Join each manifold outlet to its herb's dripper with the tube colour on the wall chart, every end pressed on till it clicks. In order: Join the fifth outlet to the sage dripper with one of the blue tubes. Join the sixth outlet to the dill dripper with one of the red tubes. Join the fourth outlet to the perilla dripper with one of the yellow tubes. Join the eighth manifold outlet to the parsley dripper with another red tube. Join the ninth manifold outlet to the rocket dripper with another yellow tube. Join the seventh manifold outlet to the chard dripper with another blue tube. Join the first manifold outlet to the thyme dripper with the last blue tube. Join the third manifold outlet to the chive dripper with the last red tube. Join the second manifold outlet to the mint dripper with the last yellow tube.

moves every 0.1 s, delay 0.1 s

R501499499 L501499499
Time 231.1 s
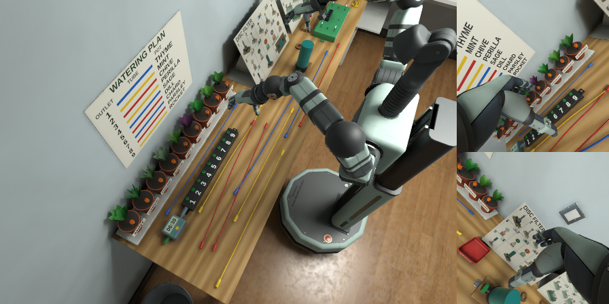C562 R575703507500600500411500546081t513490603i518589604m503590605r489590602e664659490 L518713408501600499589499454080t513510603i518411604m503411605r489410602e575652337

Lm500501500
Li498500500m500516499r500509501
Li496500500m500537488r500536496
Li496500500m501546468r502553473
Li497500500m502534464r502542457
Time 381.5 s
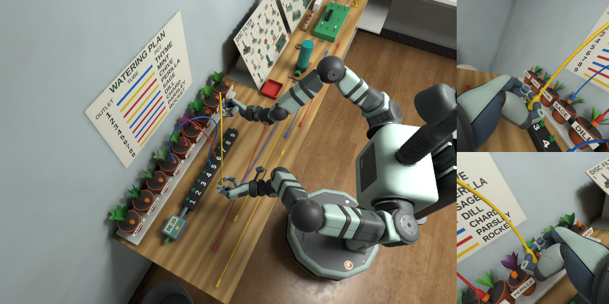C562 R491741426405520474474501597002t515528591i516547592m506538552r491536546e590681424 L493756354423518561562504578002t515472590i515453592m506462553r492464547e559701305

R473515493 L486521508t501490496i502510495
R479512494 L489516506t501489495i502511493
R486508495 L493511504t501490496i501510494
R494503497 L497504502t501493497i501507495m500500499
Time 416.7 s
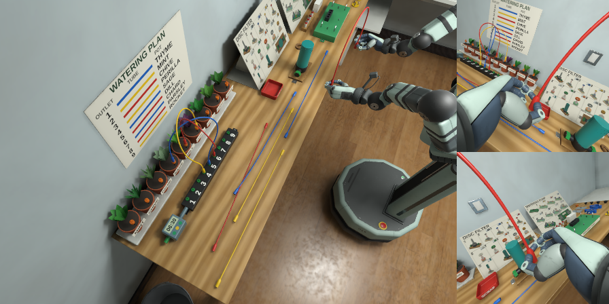C562 R641729508406533488487500599002t515528590i516548591m506537553r491536547e731660491 L605728452473534590596501529003t515473591i516453591m505462554r492464547e648665372

B543535547
B548539553
R502498498 B551542557
B552543557
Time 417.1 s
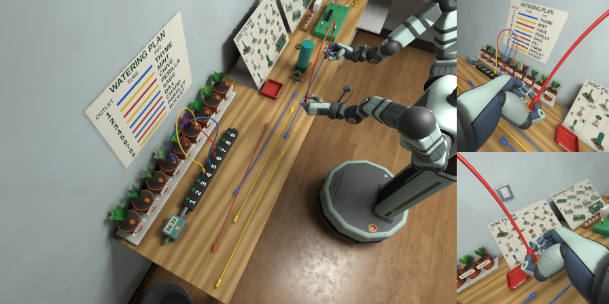C562 R602729490409534475473500596002t515528590i516548591m506537553r491536547e697660487 L575729429460534585591501542003t515473591i516453591m505462554r492464547e631665358

B551542556
B549540554
B544536549
B539531542
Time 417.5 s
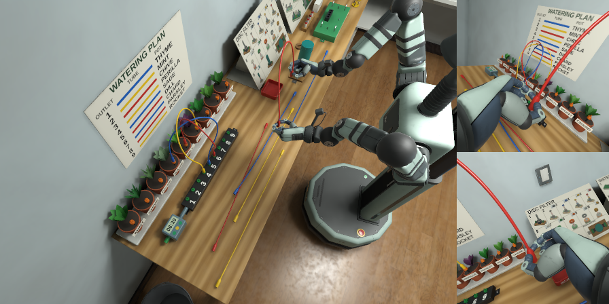C562 R563729463414534461458500591002t515528590i516548591m506537553r491536547e658660476 L546729399447534578583500556003t515473591i516453591m505462554r492464547e613665337

L504498501 B531524534
B522516524
B512509513
hold
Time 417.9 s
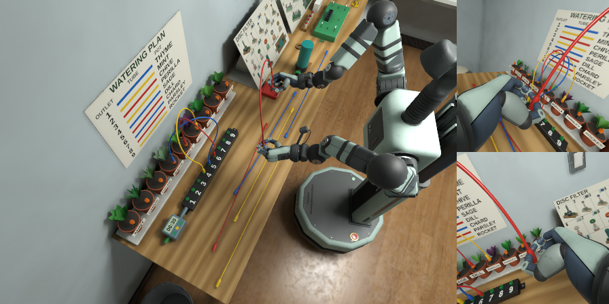C562 R544729446418534453450500587002t515528590i516548591m506537553r491536547e634659466 L532729380440534573578500563003t515473591i516453591m505462554r492464547e604665323

hold
hold
hold
hold
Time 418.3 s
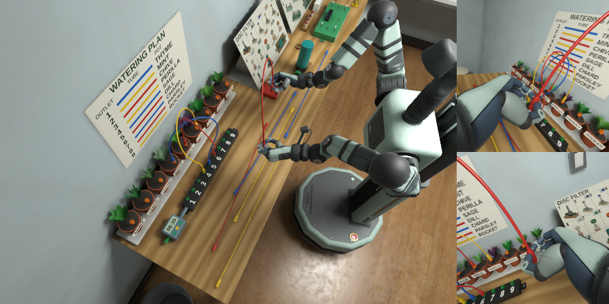C562 R545729446418534453450500587002t515528590i516548591m506537553r491536547e632659465 L533729380440534573577501563003t515473591i516453591m505462554r492464547e603665322

hold
hold
hold
hold
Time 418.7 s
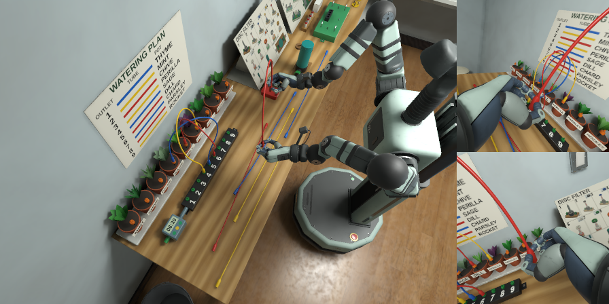C562 R544729446418534453450500587002t515528590i516548591m506537553r491536547e632660465 L532729380440534573577500563003t515473591i516453591m505462554r492464547e603665322

L501500500
hold
hold
hold
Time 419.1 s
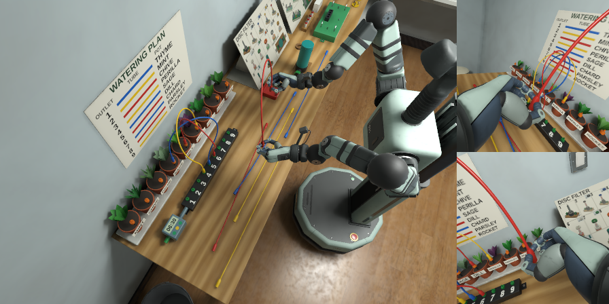C562 R544729446418534453450500587002t515528590i516548591m506537553r491536547e632660465 L532729380440534573577500563003t515473591i516453591m505462554r492464547e603665322

hold
hold
hold
R494501501 L498502498500499500500
R487503502500501500500t501506498i501494497 L494506496501498501500t500494497i501506496
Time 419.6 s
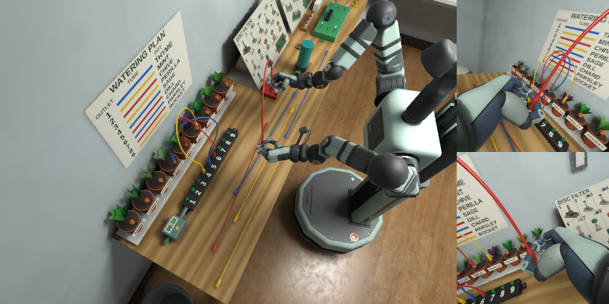C562 R544729446418534453450500587002t515528590i516548591m506537553r491536547e632660465 L532729380440534573577501563003t515473591i516453591m505462554r492464547e603665322

R477506504499502500500t501506497 L489511493501496502500t500493497m500500499
R469507505499502501500t501507497i501493496 L485515491501494502500t500492497i501507496
R461509507500503501500m500501499 L481519488501493502500
R456510507500503501500i501492496 L479522486502492503500
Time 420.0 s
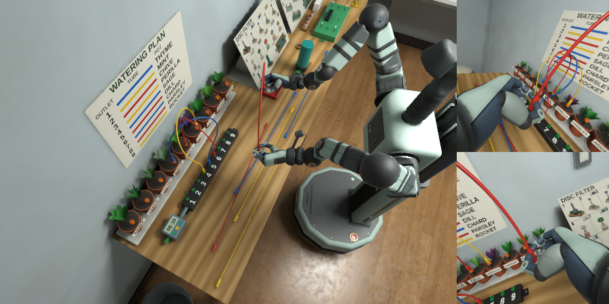C562 R535731447417533455452500588002t515528590i516547591m506537553r491536547e626663465 L528734377436532570574501567002t515472590i516453591m505462553r492464547e598668325

R453510507499503501500t501508497 L477525485502491503500
R453510507499503501500t501510496i502490495 L476526488502492503500
R455511505500503500500t501511495i502489494 L478524493501494503500
R458513502500502500500t502513494i503488492 L480523497501496502500
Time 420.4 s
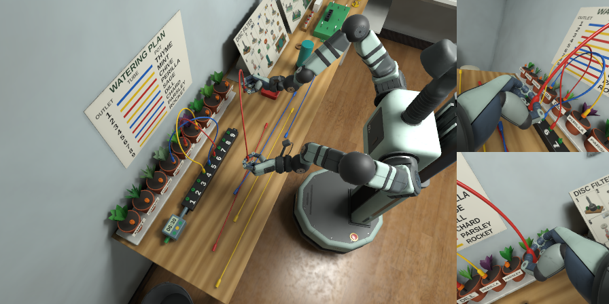C562 R515736451415532458456501590002t515528590i515547592m506538553r491536547e613673463 L517744371427527563566502575002t515472590i515453591m505462553r492464547e588677330

R463514497t502514493i503486491 L482523502
R468515493500501501500t502515492i503485490r500501500 L483523506500499500500
R471516489 L485521508500499500500
R474516488 L487519508
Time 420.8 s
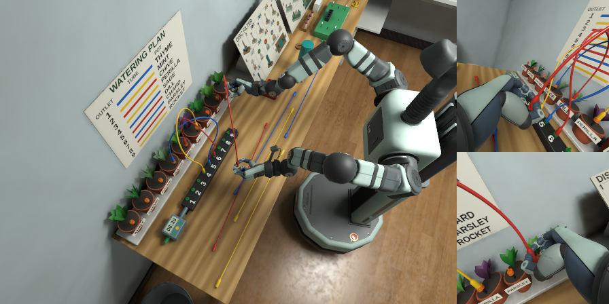C562 R498742450414532460458501591002t516528590i515547592m506538553r491536547e603684458 L509754372424526560563503578002t515472590i515453591m505462553r492464547e582686335

R480513489t501511495i503489493 L490515506
R487508492t500510496i502490494 L493510504
R494503497t500507497i501493496r500500499 L498505503
hold
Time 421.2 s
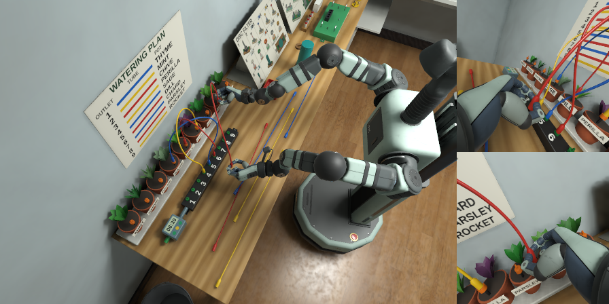C562 R489748446414532460458500591002t516528590i515547592m506538553r491537547e597694453 L503761374424526560562502578002t515472590i515453591m505462553r492464547e578692339

hold
Ri502492495
hold
hold
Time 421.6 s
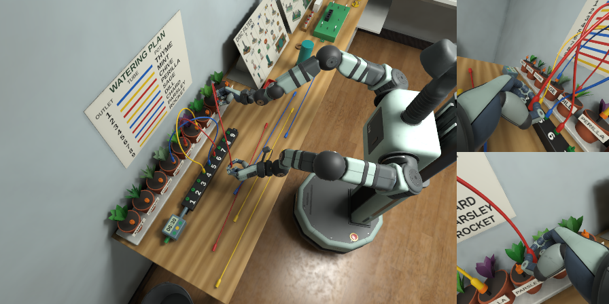C562 R488749445414532460458500591002t515528590i515547592m506538553r491537546e597695453 L503761375424526560562502578002t515472590i515453591m505462553r492464547e578692340

hold
R502499501
hold
L501499500
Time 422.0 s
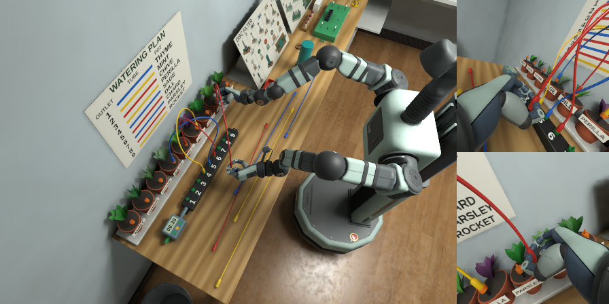C562 R488749445414532460458500591002t515528590i517547592m506538553r491537546e597695453 L503761375424526560562502578002t515472590i515453591m505462553r492464547e578692340

hold
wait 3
R498500498
R494500495
R489501492
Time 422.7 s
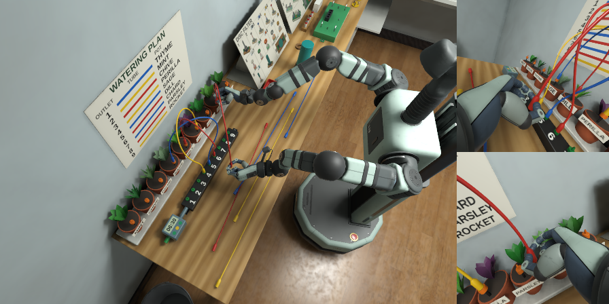C562 R487749445414532460458500591002t515528590i517547592m506538553r491537546e596695453 L503761375424526560562502578002t515472590i515453591m505462553r492464547e578692340

R485500490
R484501489499500499500
R485501489
R488501491
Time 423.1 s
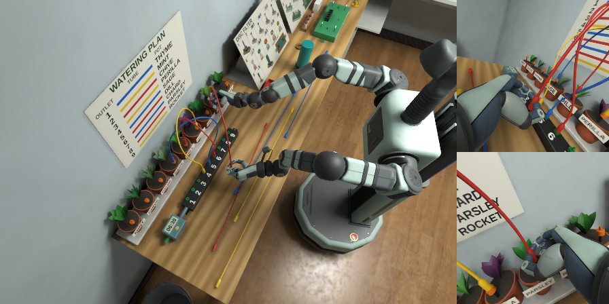C562 R481750441414532460458502591002t515528590i517547592m506538553r491537546e594702448 L503761375424526560562502578002t515472590i515453591m505462553r492464547e578692340

R492500494
R496499497
R500499499
hold
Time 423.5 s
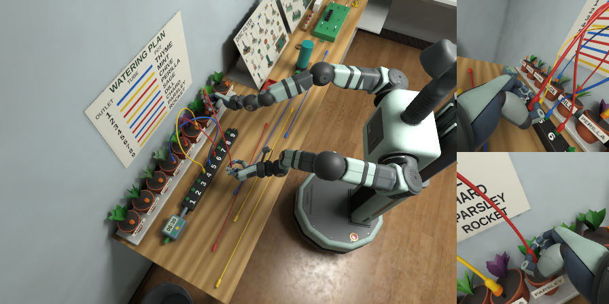C562 R477750438414532460458502591002t515528590i517547592m506538553r491537546e592707445 L503761375424526560562502578002t515472590i515453591m505462553r492464547e578692340

hold
hold
Rt502507498r500500501
hold
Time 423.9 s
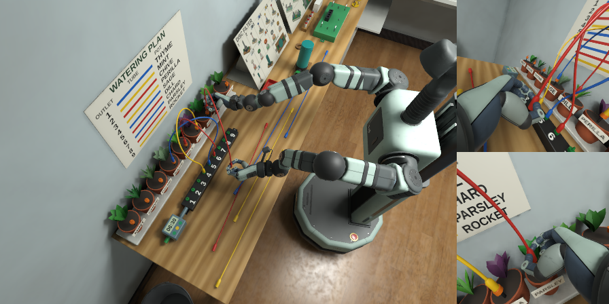C562 R477750438414532460458502591002t515528590i517547592m506538553r491537546e592708445 L503761375424526560562502578002t515472590i515453591m505462553r492464547e578692340

hold
hold
hold
hold
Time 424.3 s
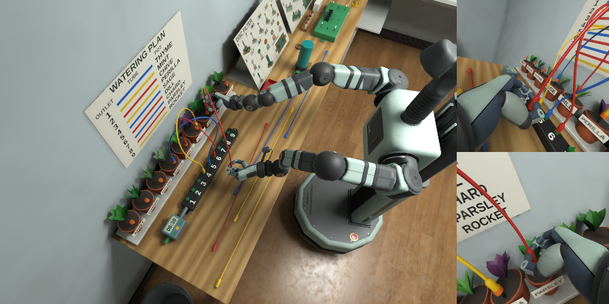C562 R477750438414532460458502591002t516528591i517547592m506538553r491537547e592707445 L503761375424526560562502578002t515472590i515453591m505462553r492464547e578692340

hold
R502502501
R502505501
R502506501
R501505501
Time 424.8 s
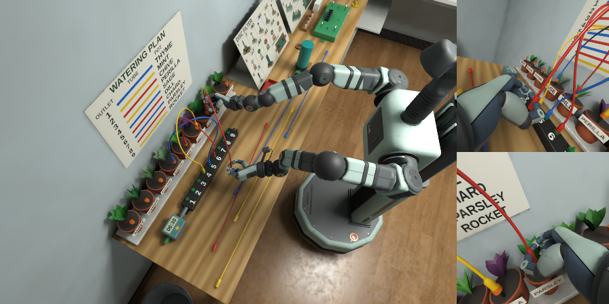C562 R477751439414532460458502591002t516528591i517547592m506538553r491537547e592708445 L503761375424526560562502578002t515472590i515453591m505462553r492464547e578692340

R502504500
R502504500
R502504500
R502505500t501509496i501491494
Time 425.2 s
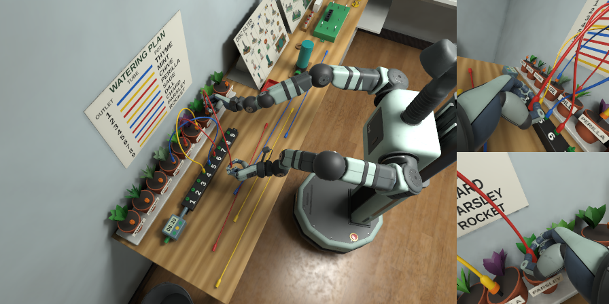C562 R477753439414532460459501591002t516528591i517547592m506538553r491537547e592710445 L503761375424526560562502578002t515472590i515453591m505462553r492464547e578692340

R502504500500500500500t501510495i501489493
Rt500512494i500488492
Rt501513493i500487491
Rt501514492i502486490
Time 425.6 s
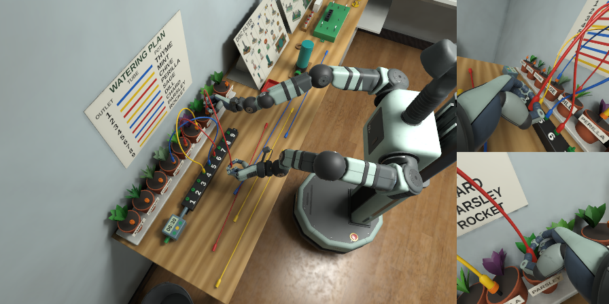C562 R477753439414532460459501591002t517528590i517547591m506538553r491537547e592710445 L503761375424526560562502578002t515472590i515453591m505462553r492464547e578692340

Rt501515493i503485490
hold
hold
hold
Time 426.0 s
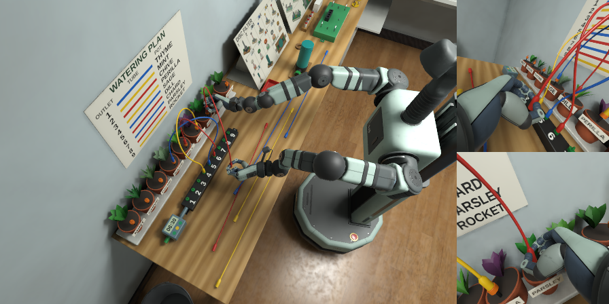C562 R477753439414531460459501591001t517529590i515547592m506538553r491537547e592710445 L503761375424526560562502578002t515472590i515453591m505462553r492464547e578692340

R503505498505500501500t502519489i505481485
R503507498509500502500t502520488i505480484
R503509498510500502500t501520487
R503511498509500502500 L501499500
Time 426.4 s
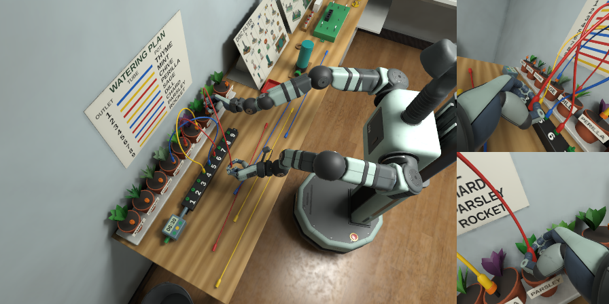C562 R477754439413532463459494591000t517530590i515547592m506538553r491537547e592712443 L503761375424526560562502578002t515472590i515453591m505462553r492464547e578692340

R503513499
R503515499
R503515500
R502515499
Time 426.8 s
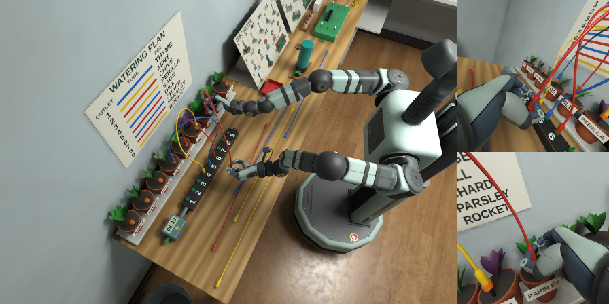C562 R477755439412532465459485590000t519530590i516547592m506538553r491537547e591714442 L504761374424525560562502578002t515472590i515453591m505462553r492464547e578692340

R503513499
hold
Rt499519489i505479484
hold
R503512500t500520487i505480485
R503509500
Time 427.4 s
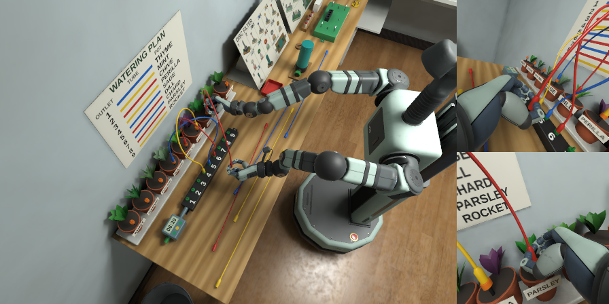C562 R477756439412532465459485590000t519530590i516547592m506538553r491537547e591715441 L503761374424526560562502578002t515472590i515453591m505462553r492464547e578692340

R502506500
R502502500
R502499501
R502497501
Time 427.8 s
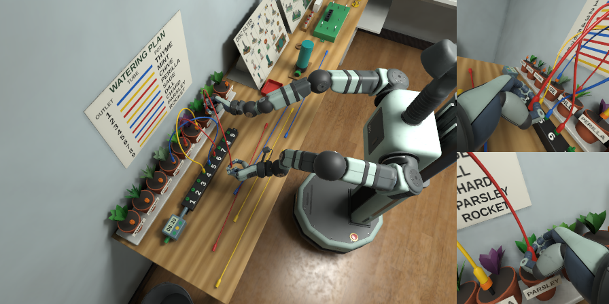C562 R477756439412533465459486590000t519530590i515547592m506538553r491537547e591714442 L503761375424526560562502578002t515472590i515453591m505462553r492464547e578692340

R502496501
R502497501500500500500t500518488i505481486
R502497501t499514492i503485490m500500499r500500499
Rt499513492i503486491
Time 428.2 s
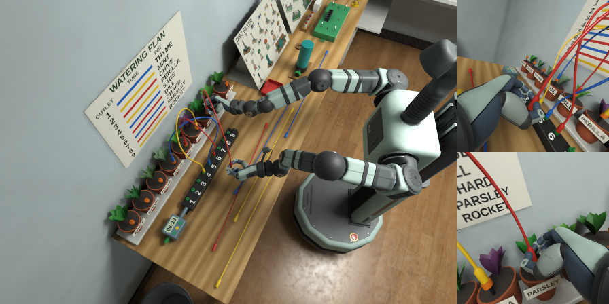C562 R477755439413534465459486590000t517530590i515547592m506538552r491537547e591713442 L503761374424526560562502578002t515472590i515453591m505462553r492464547e578692339

Rt500515490i503484489
Rt501518489i504482488m500500501
Rt501520487i504481486
Rt502521486i505480485
Rt502519488i504482487
